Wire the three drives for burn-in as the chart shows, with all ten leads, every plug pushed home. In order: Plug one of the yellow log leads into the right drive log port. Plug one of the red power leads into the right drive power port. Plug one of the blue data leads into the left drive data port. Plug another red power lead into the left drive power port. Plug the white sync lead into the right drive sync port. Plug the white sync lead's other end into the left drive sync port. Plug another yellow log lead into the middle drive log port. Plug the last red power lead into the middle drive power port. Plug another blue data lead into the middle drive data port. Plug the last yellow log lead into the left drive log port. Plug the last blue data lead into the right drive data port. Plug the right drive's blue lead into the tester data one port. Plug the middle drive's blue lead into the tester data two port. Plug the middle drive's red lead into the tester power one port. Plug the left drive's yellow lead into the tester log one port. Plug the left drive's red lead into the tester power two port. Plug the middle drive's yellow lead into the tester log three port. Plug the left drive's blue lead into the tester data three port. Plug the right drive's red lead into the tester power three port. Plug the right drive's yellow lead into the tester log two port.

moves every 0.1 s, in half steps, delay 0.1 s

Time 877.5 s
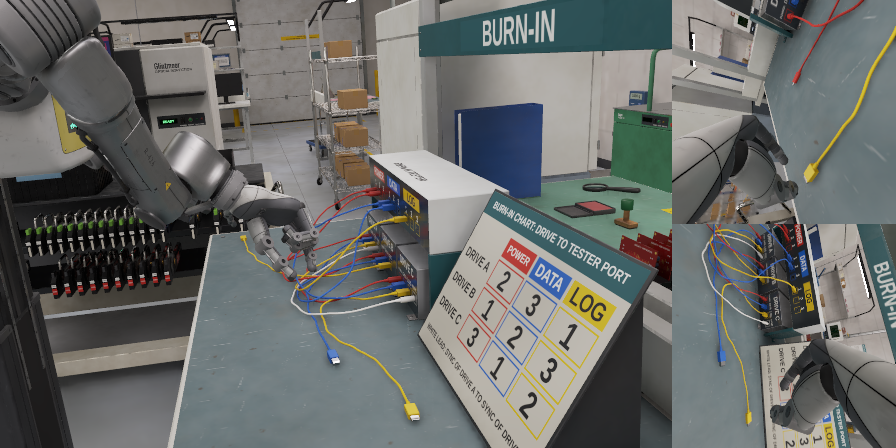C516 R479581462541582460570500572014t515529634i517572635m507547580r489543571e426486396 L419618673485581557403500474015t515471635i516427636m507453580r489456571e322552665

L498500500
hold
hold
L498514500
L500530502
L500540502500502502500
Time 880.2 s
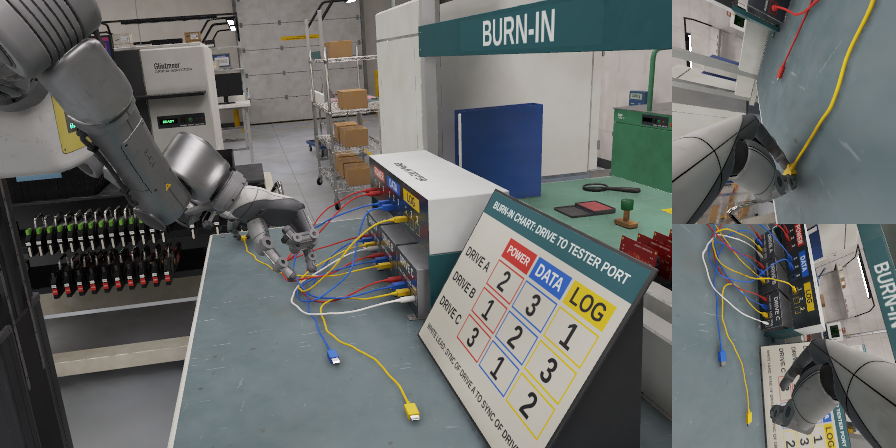C516 R479581463541582460570500572014t515529634i517572635m507547580r489543571e426486396 L419629674485581557403500475002t516463634i517436635m507453575r489456566e323557661

Lt502475491m500500497r500499497
L498496500t502475491m500500497r500499497
L498488498t502475491m500500497r500499497e501490510
L499468494500506500500t502478492i504520492m500500497
L502450484500512500500t501485496i502513496m500500497r500499498
L503428473500516500500t501488497i501511497m500499498
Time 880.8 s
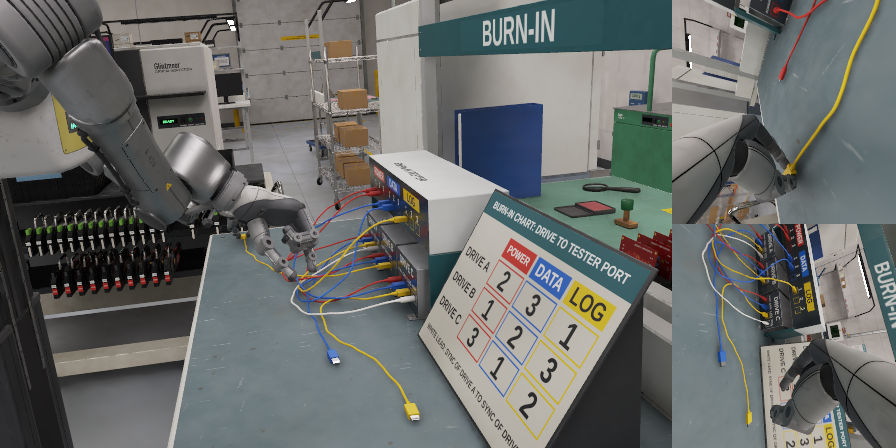C516 R479581463541582460570500572014t515529634i517572635m507547580r489543571e426486396 L419626673486581557403500477002t516463634i517436635m507453570r489455561e323555663

L506416465500520500500t501487496i501512496r500499499
L518430464500520500500t501487496e511464529
L530450466500516500500t501485495i502516495
L536460468500514500500t502482494i503518493
L538464467500514500500t501488496i501512496
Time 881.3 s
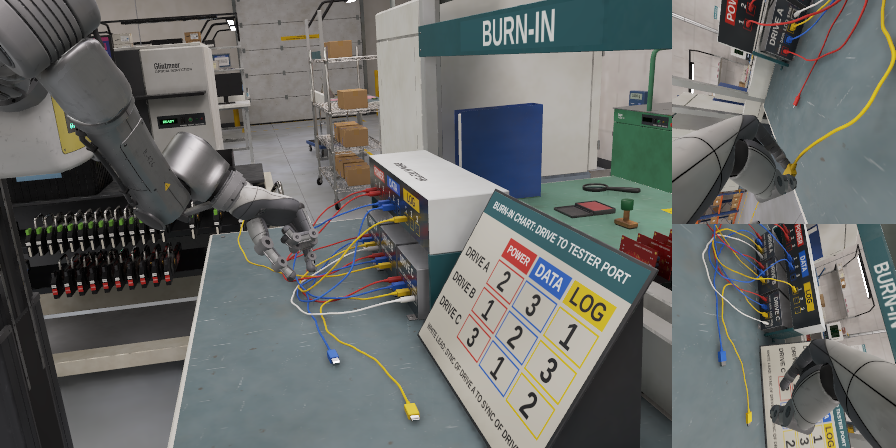C516 R479581463541582460570500572014t515529634i517572635m507547580r489543571e426486396 L424609665495581559400500492003t516463635i517435636m507452568r489454560e323547669

L540472463500514500500t501488496
L543480459498514500500t501488496i501511496
L547484458498514500500t501488496
L549486458500514500500t501488496
L545488456500514500500t501488496
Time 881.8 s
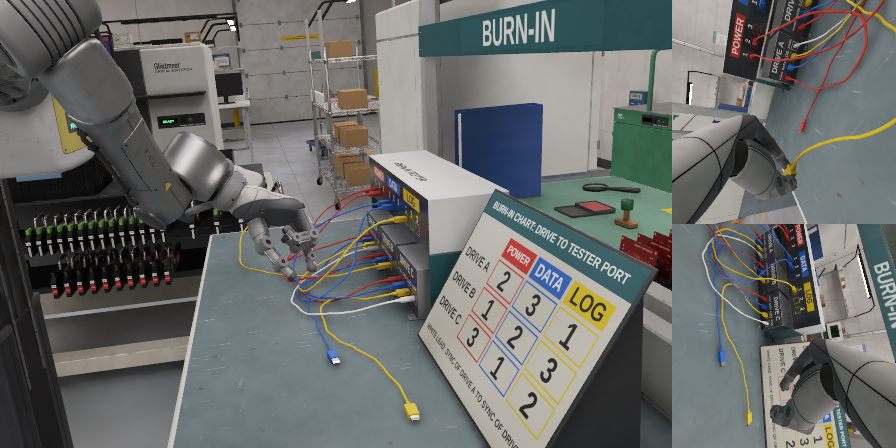C516 R479581463541582460570500572014t515529634i517572635m507547580r489543571e426486396 L436603655502581559400499505004t516464634i517436635m507452568r489454560e334549670

L539490457500514498500t501488497e546514495
L535490456498512498500e544512495
L537488451498514500500
L545484436500518500500t501487496
L553482419500524500500t501487496
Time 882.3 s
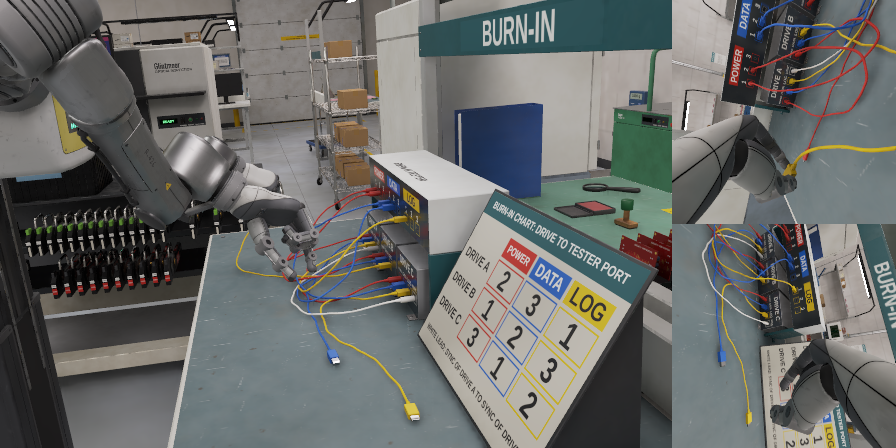C516 R479581463541582460570500572014t515529634i517572635m507547580r489543571e426486396 L447600644510581558401499517004t516464635i517436635m507452568r489454560e345554668

L554482409498526500500t501488496
L549480406498526500500t501487496i502513496
L543480406500526498500t501484495i502515495e570516476
L537480407500526498500t502482494i503517494
L531480408498526500500t502479493i504520492
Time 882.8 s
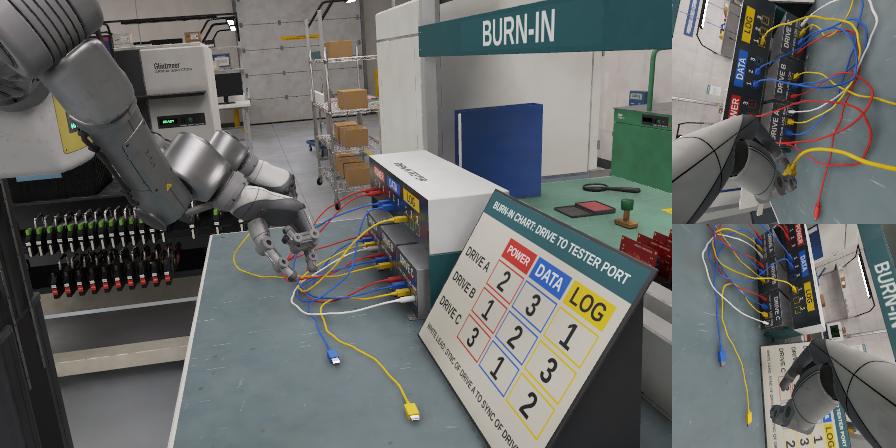C516 R479581463541582460570500572014t515529634i517572635m507547580r489543571e426486396 L461596620522580555408499539004t516464634i517436635m507452568r489454560e363560662

L527480406498526500500t502482494i503517493
L523480405498528500500t502480493i503520492
L519480403498528500500t502477492i502521491
L519480405498526500500t502480493i503519493e563504466
L523480407498526500500t502482494i503517494e566500464
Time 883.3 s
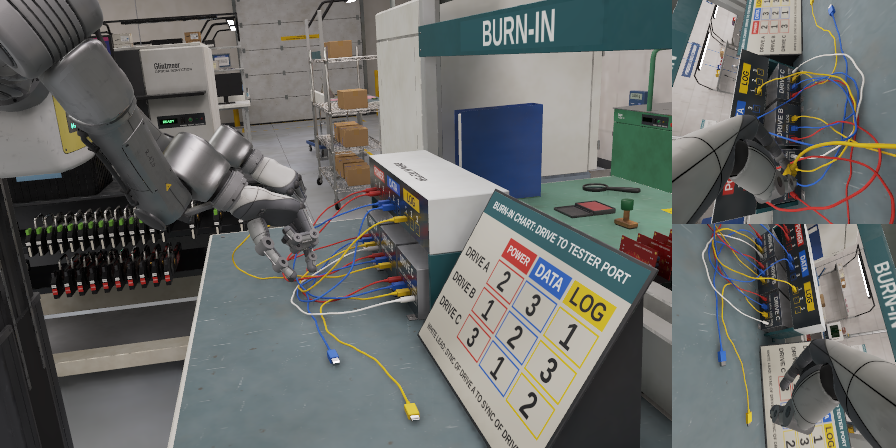C516 R479581463541582460570500572014t515529634i517572635m507547580r489543571e426486396 L469591595535581548420499560003t516463634i517436635m507452568r489454560e379564653

L534480409498526500500t502480493i503519493e572496461
L546480410498526500500t502477492i503522491e575490457
L552480411500526500500t503475491i505524490e577486455
L554480411498526500500t503475491e577480455
L554480411498526500500t503476491
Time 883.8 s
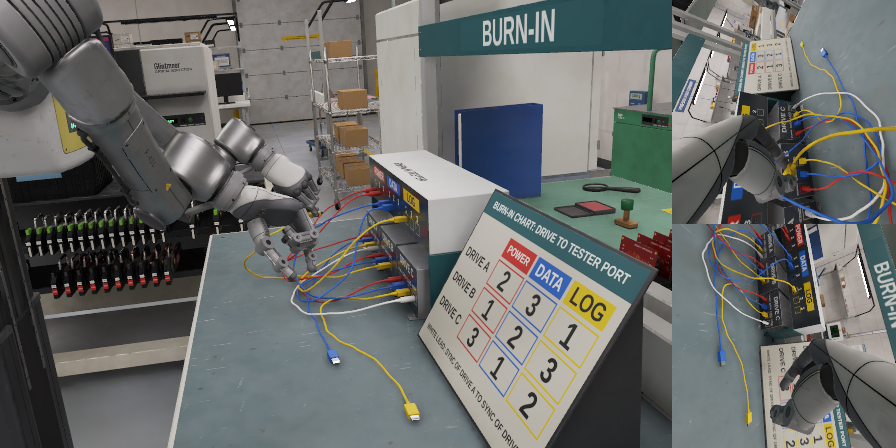C516 R479581462541582460570500572014t515529634i517572635m507547580r489543571e426486396 L480586570544581539436498577003t516463634i517436635m507452568r489454560e398562642

L554480413498528498500t502476491
L556484415498528498500t502476491
L559490417498528500500t502476491
L565498420498530500500t502476491
L570508425498530500500t502476491
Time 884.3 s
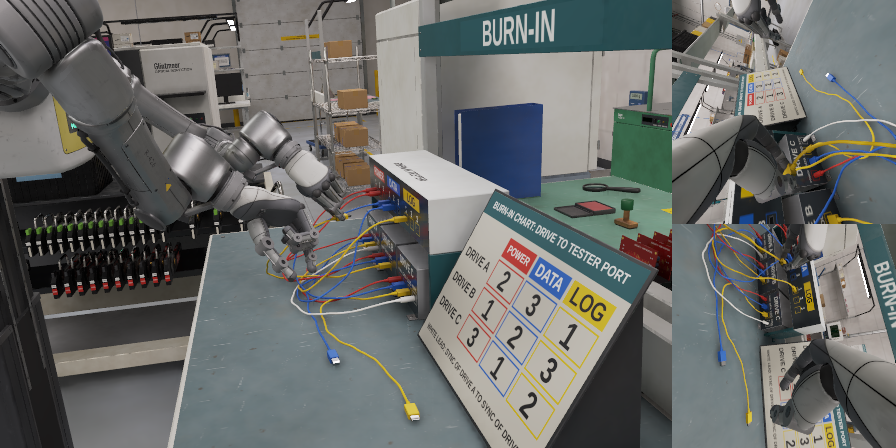C516 R479581462541582460570500572014t515529634i517572635m507547580r489543571e426486396 L498583543553581526458498591003t516463634i517436635m507452568r489454560e420554626

L573516435498530500500t502476491
L572518445496528498500t502476491
L568514466496522498500t502476491
L560508483498514498500t502476491
L548502498t502476491
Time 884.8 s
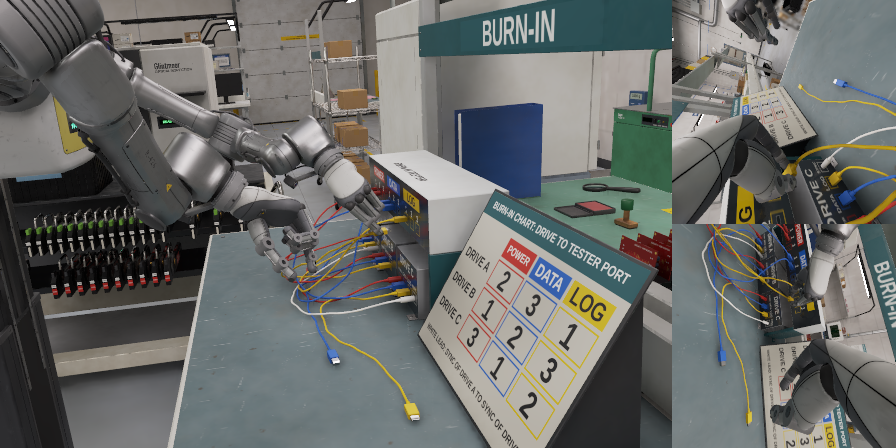C516 R479581462541582460570500572014t515529634i517572635m507547580r489543571e426486396 L517587528557581513480498598003t516463634i517436635m507452568r489454560e432544614

L535498506t502476491
L519498508t502476491
Lt502479493i503520492
Lt501486496i502513496m500499499
Lt501489497i502511497
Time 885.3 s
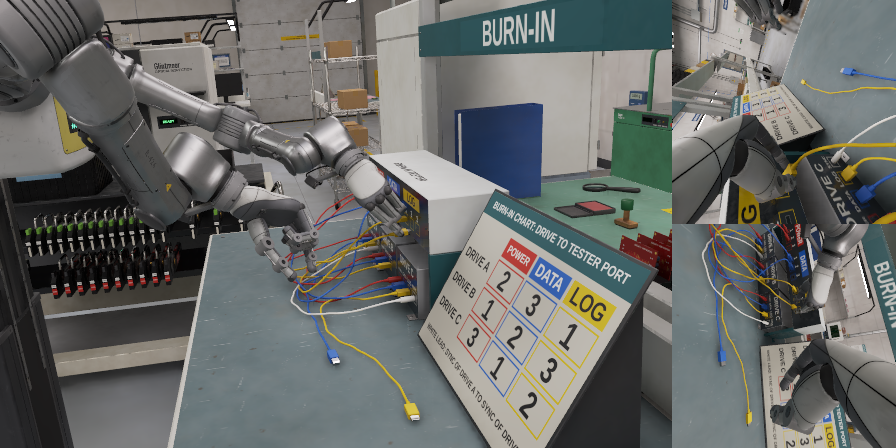C516 R479581462541582460570500572014t515529634i517572635m507547580r489543571e426486396 L524587528558581512482499598003t516463635i517436635m507452568r489454560e434542613

Lt501488496i502511496
Lt501488497
L498498504t501488497
hold
hold
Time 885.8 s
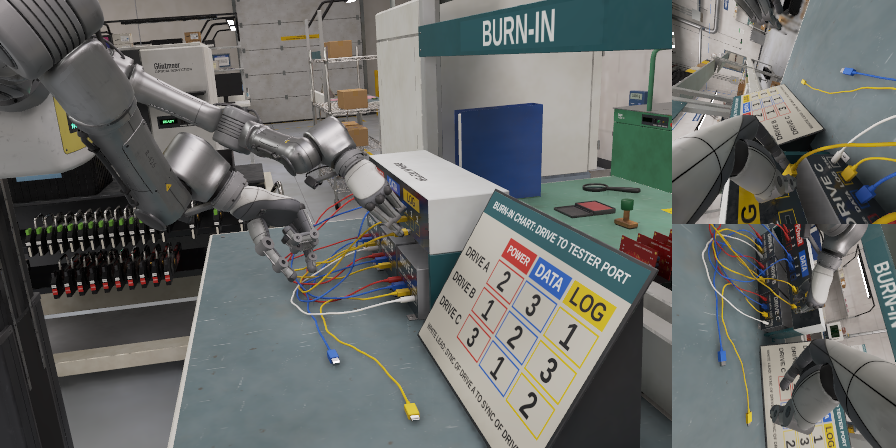C516 R479581462541582460570500572014t515529634i517572635m507547580r489543571e426486396 L524587528558581512482499598004t516464635i517436635m507451567r489454560e434542613

hold
L500496504500498500500t502486496i502512496
L506496503502496502500t502486495i502513496
L508494503504496502500t502485496
L506494501504496502500t502486496
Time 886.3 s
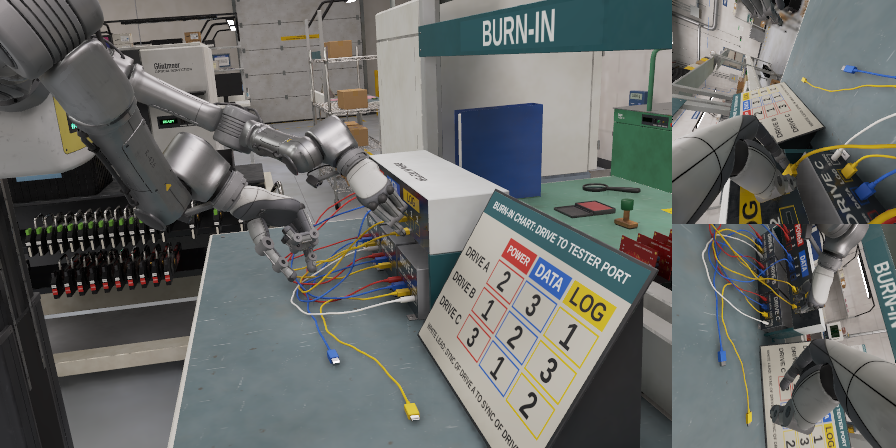C516 R479581462541582460570500572014t515529634i517572635m507547580r489543571e426486396 L525587529557581514480498598004t516463635i517436635m507451567r489454560e434541612

L504496504502496500500
L504496504
L504498504
L506496503
L504498504
